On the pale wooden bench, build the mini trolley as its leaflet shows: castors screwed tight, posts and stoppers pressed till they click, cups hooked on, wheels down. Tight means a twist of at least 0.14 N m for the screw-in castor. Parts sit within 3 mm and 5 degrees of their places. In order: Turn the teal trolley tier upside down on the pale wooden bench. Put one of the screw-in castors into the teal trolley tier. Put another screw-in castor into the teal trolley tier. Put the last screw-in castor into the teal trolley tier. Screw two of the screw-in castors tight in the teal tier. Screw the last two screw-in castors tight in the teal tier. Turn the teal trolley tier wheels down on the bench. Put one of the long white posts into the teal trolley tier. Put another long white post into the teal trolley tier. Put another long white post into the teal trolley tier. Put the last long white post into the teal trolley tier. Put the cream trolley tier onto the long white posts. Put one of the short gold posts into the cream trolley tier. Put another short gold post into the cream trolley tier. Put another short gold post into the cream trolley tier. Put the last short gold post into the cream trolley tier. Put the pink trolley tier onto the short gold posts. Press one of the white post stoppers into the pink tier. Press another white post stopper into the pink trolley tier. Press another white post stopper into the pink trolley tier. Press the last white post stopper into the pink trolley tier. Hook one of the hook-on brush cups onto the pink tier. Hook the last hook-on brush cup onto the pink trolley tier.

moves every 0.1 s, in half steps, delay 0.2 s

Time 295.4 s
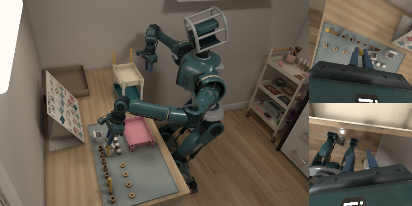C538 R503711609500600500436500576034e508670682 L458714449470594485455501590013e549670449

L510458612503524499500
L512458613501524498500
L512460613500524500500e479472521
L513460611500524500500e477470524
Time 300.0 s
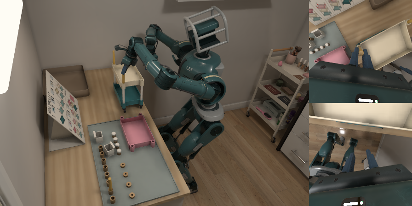C538 R503711609500600500436500576034e508670682 L465689559467594511533500594013e520650489

hold
hold
L498520499
L500512500
L500506500
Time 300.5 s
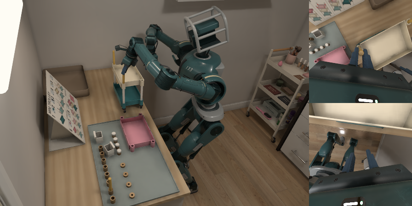C538 R503711609500600500436500576034e508670682 L465689559467594511533500594013e520650489

L500500500499500497512
L500500500
hold
hold
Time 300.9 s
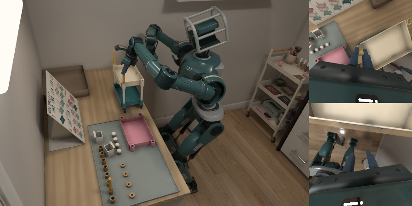C538 R503711609500600500436500576034e508670682 L465689559468594511533501594013e520650489

hold
hold
L500490500
L500480500
L500462500
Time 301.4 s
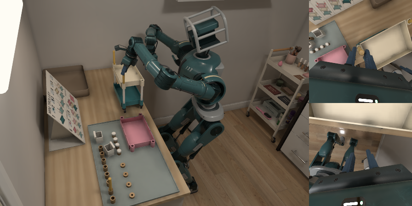C538 R503711609500600500436500576034e508670682 L465689559469594511533500594025e520650489

L500452496500500500503
L502452479500496500500
L501466456500492500500
L498490426500484500500
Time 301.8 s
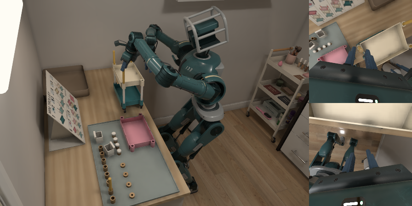C538 R503711609500600500436500576034e508670682 L465681558469594511533500594028e521648491

L496514403500480500500
L495532386500476500500
L496538380500476500500
L498540377500474500500e544526423
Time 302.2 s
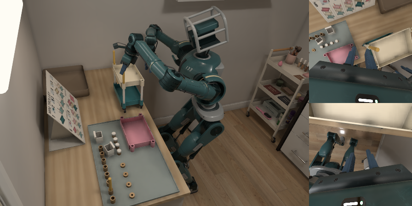C538 R503711609500600500436500576034e508670682 L465680542467594507521500598028e526647482

L499542375501474498500e547524432
L499542375501474498500
L498540377498476499500
L498540377498474499500
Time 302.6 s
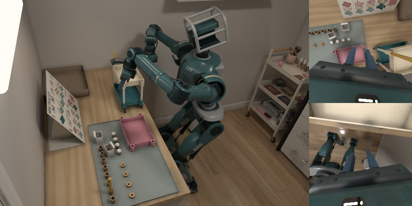C538 R503711609500600500436500576034e508670682 L465688516467594502503499600028e534653466

L499540375500474500500
L497542374500474500500
L497540374500474500500
L499540375498474499500e535520473
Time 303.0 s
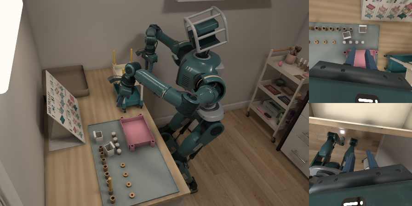C538 R503711609500600500436500576034e508670682 L465697490467594496485499599028e544660455

L499540375498476499500
L498540377500476500500
L500542376500474500500
L500540377500474500500
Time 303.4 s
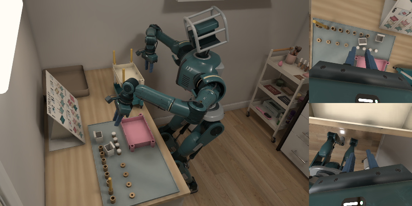C538 R503711609500600500436500576034e508670682 L464705464469595490468500595028e551665449

L500540377498474499500
L498540377500474500500
L499542375499474502500
L499542384499476502500
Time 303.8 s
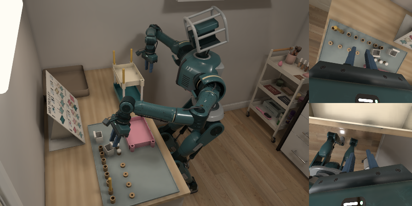C538 R503711609500600500436500576034e508670682 L464714439472595484450500587028e554670446

L499544397498478499500
L497544423498484499500
L499542448499490502500
L500532473499494502500
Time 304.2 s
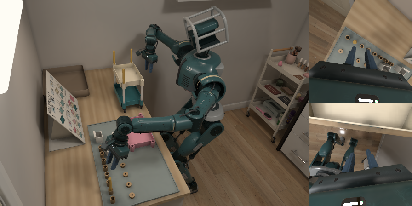C538 R503711609500600500436500576034e508670682 L464723415475595480437500577028e551675447

L498522490
L497512501
hold
hold
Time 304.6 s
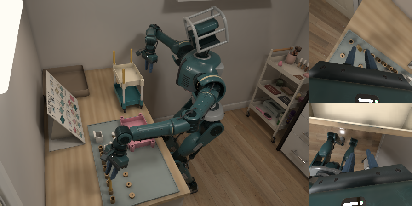C538 R503711609500600500436500576034e508670682 L464729410475595479434499575028e548678448

hold
hold
L498508499500500500497
L499518497e493500501
L498532499
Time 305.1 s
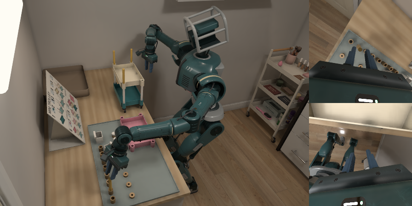C538 R503711609500600500436500576034e508670682 L464729410475595479434500575026e548678448

L498540499
L500544500
L499536497
L500524500
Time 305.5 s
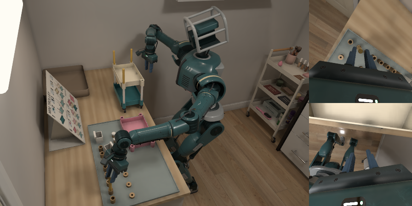C538 R503711609500600500436500576034e508670682 L464736410475595479434500575025e548679448

L500514500
hold
hold
L500500500498500499475
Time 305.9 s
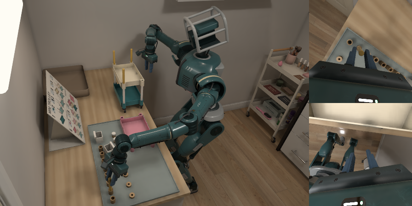C538 R503711609500600500436500576034e508670682 L464741410475595479434500575025e547682449

hold
hold
hold
hold
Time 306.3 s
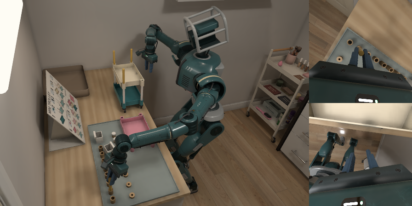C538 R503711609500600500436500576034e508670682 L464741410476595478434500575013e547682449

hold
L500490500
L500480500
L500462500
L500448500
L500434504
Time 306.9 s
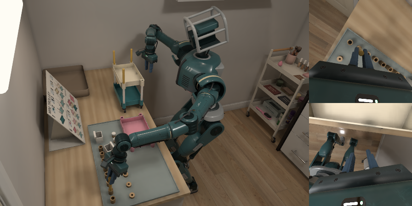C538 R503711609500600500436500576034e508670682 L464739410476595478434500575013e547681449

L503430512501504498500
L507432530501508498500
L510442552502512501500
L514452576502518501500
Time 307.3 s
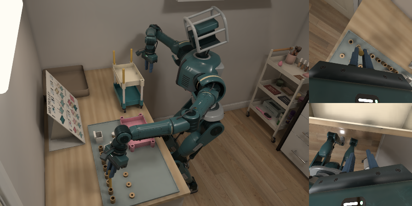C538 R503711609500600500436500576034e508670682 L464727411476595478435501576013e548676449

L519462594500522500500
L522466606500524500500
L522466611500524500500e531484491
L522466611502526501500
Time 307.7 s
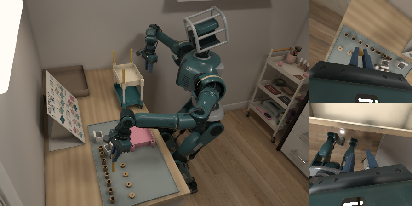C538 R503711609500600500436500576034e508670682 L467716425473594481444500583013e556672445

L523468613503526499500
L523470613503526499500
L521468612501526498500
L522468611501524498500
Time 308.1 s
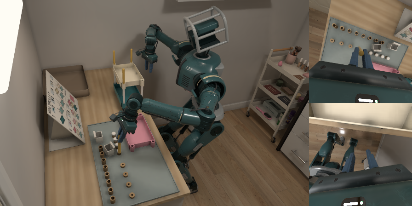C538 R503711609500600500436500576034e508670682 L472709448470594487460500591013e561670444

L521466612500524500500e489478508
L524466612502526501500e486474511
L524468612502526501500
L524468612503526499500
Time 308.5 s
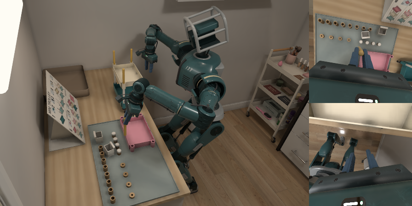C538 R503711609500600500436500576034e508670682 L476702471468594492476500597013e560667445

L523468613501526498500
L524466612500526500500
L524466612500526500500e465462532
L524466612502524501500
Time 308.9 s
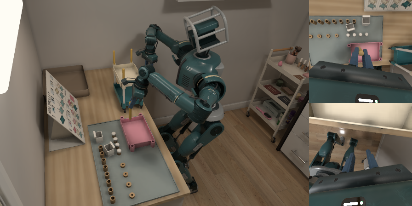C538 R503711609500600500436500576034e508670682 L481695494467594498495500600013e555662448

L524468612502524501500
L524468610502526501500
L524468610501526498500
L524466610501526498500
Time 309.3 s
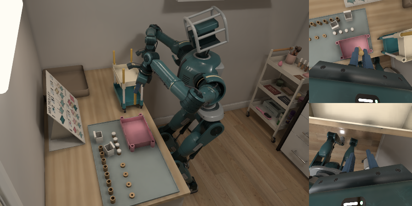C538 R503711609500600500436500576034e508670682 L486688517466594504512500599013e547654455

L523466609502524501500
L523466609502524501500e464462565
L524468610502526501500e466462570
L523474603502524501500
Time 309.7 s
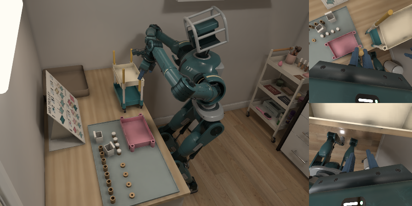C538 R503711609500600500436500576034e508670682 L490682540468594510530500595013e538647467

L521484590502520501500
L517498570500516500500
L510510547500512500500
L505518522
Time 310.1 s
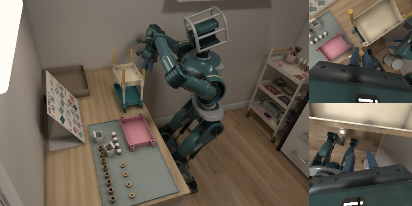C538 R503711609500600500436500576034e508670682 L495676561470594516545499589013e531640481

L501518507
hold
L500504500
hold
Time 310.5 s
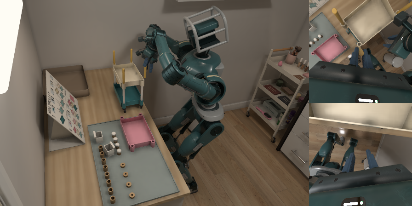C538 R503711609500600500435500576034e508670682 L496679567471594518550499587013e528640485

hold
hold
L497504501
L494508504
L488514507
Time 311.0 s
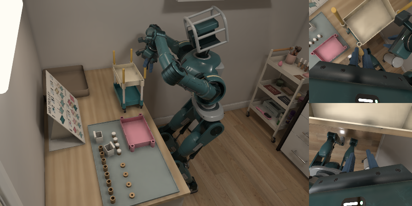C538 R503711609500600500436500576034e508670682 L496679567471594518550499587013e528641485

L485516508499500502500
L488514507
L490510506
L494508504
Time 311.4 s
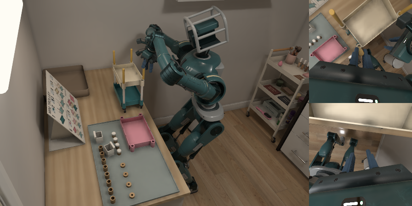C538 R503711609500600500436500576034e508670682 L494682569470594517550500587013e527642486

L497508501
L500510500
L501510498
L500512500
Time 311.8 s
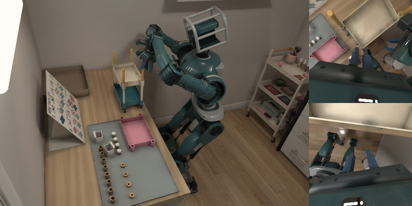C538 R503711609500600500436500576034e508670682 L493684569470594517550500587013e526642487

L500512500
hold
L500502500
hold
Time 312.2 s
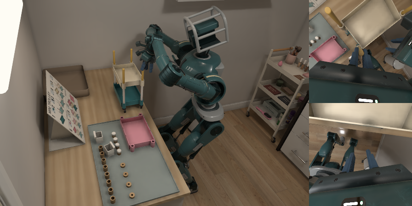C538 R503711609500600500436500576034e508670682 L493687569470594517550500587013e525643487

hold
L500506500498500499500
L500512500
L499514502
L500514500
L500514500
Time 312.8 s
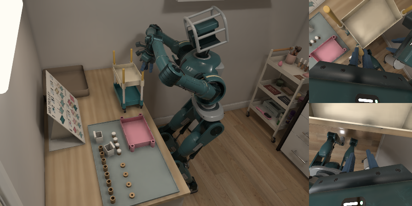C538 R503711609500600500436500576034e508670682 L493688569471594517550500587013e525644487

L500516500
L498522499498500499500
L498526499
hold
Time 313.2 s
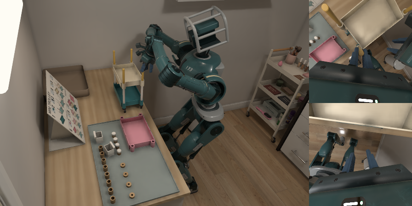C538 R503711609500600500436500576034e508670682 L493689569470594517550500587013e525644487

hold
hold
L500512500
L500502500499500497512
L500500500
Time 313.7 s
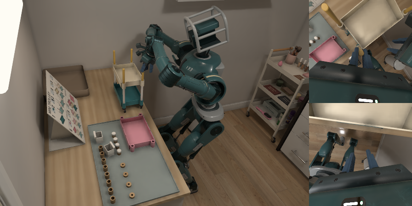C538 R503711609500600500436500576034e508670682 L493689569470594517550501587013e525644487

hold
hold
L500498500
hold
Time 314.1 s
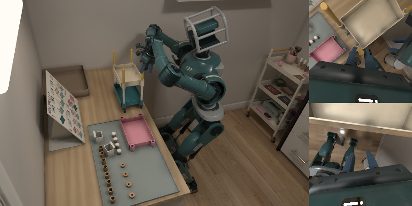C538 R503711609500600500436500576034e508670682 L493689569471594516550500587025e525644487

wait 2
L500492500
L500482500
L500466500
L499454497498504499504
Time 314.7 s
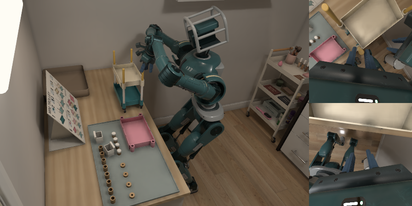C538 R503711609500600500436500576034e508670682 L493688569471594517550500587025e525644487

L495454487498514499500
L489466472496526498500
L480490450495546496500
L472514433492562494500
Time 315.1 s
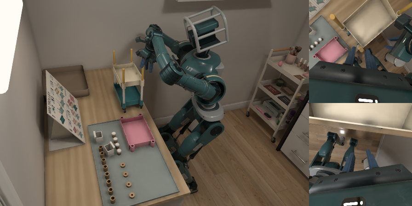C538 R503711609500600500436500576034e508670682 L493680568472595517556501583029e526642487

L467536422490574493500e496558449
L468550420489582495500e497560456
L472566429488584497500e494560466
L481578444486584497500
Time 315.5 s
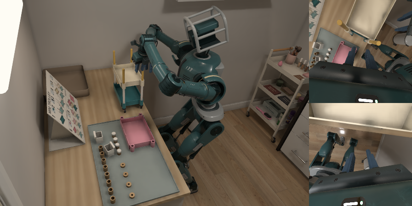C538 R503711609500600500436500576034e508670682 L487683554486597522587501550029e526651478

L488590461485586499500
L492602471486586502500
L493608477487586505500
L493612479486588506500
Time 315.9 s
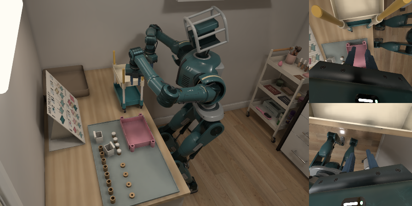C538 R503711609500600500436500576034e508670682 L484700543501599517600500491029e524663473

L492612480488588507500
L492612480489586508500
L492608480491580509500
L493602483493572510500e501540494
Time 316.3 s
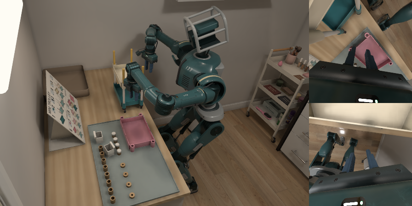C538 R503711609500600500436500576034e508670682 L482723539505600506575500434029e521675473

L495590488494556508500
L495570491497536507500
L497546496498518504500
L498526499
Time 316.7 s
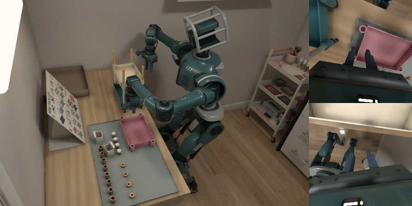C538 R503711609500600500435500576034e508670682 L481743535501600500538500407029e521684472

L500510500
L500504500500500500500
hold
hold
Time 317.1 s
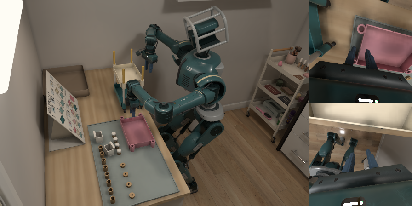C538 R503711609500600500436500576034e508670682 L481748535500600500533500406029e521688472

hold
L498508499500500500497
L496520498499500502500
L495536496
L495544497499500502500
L498546499
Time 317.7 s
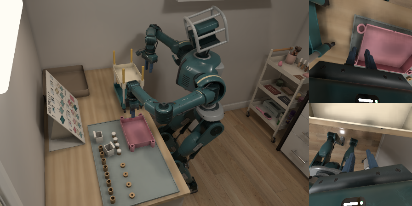C538 R503711609500600500436500576034e508670682 L480750535500600499533499406026e521689472

L500538500
L501524498
L500516500
hold
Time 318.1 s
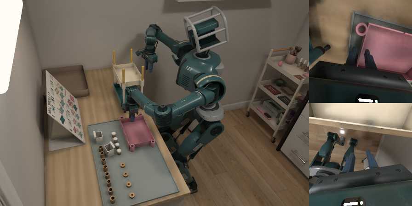C538 R503711609500600500436500576034e508670682 L480759535499600499533499406026e521693473

hold
hold
L501500498500500500474
hold
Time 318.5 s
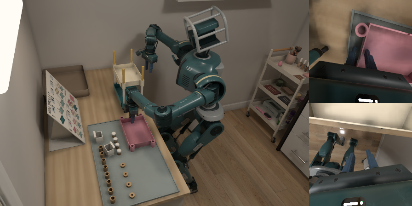C538 R503711609500600500436500576034e508670682 L480761535499600499533499405026e521694473

L500500500
hold
hold
hold
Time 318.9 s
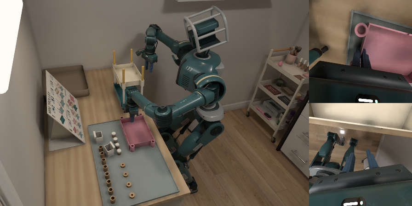C538 R503711609500600500436500576034e508670682 L480761535499600499533499405003e521694473

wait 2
L500490500
L500480500
L498458499
L500440500
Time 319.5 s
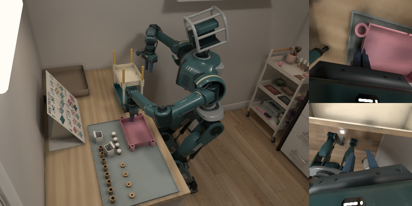C538 R503711609500600500436500576034e508670682 L480760535499600499533500405003e521694473

L500418500
L503406499
L503396499
L502394501
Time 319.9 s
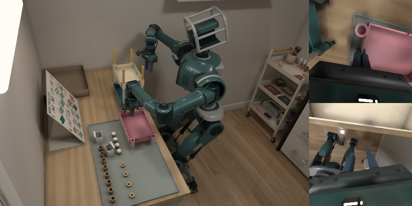C538 R503711609500600500436500576034e508670682 L480746534498600500533500406003e521688472

L500392500
L500390500
L501390498e502442510
L502392501e503442512
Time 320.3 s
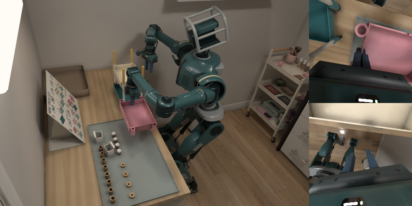C538 R503711609500600500436500576034e508670682 L480724534499600499533500406003e522678472

L502390501e508428515
L500392500e512424517
L501402498e518422518
L500414500500502500500e518434518
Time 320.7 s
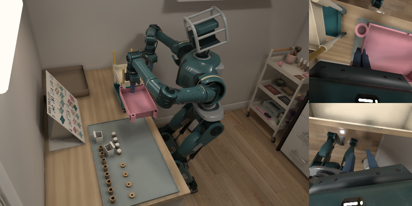C538 R503711609500600500436500576034e508670682 L480702534499600499533500406003e522665474

L501438498e513452515
L500460500e508470511
L500482500e505482507
hold
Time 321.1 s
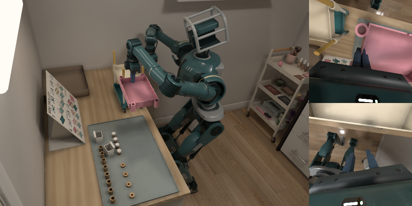C538 R503711609500600500436500576034e508670682 L480686534499600500532500405003e526652477

hold
hold
R500496500 L500496500
R500484500e500482500 L500482500e499482502
R500466500e500464500 L502464501e499464502
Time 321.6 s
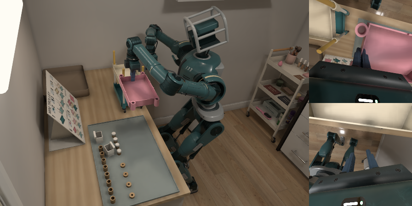C538 R503711609500600500436500576034e508670682 L480685534499600500532500405003e526650478

R500450500e500452500 L502450501e499452502
R502446501e500452500 L501446498e500450504
R500448500e499452497 L500446500496500498500e500450504
R500452500e498454499 L500452500e498452504
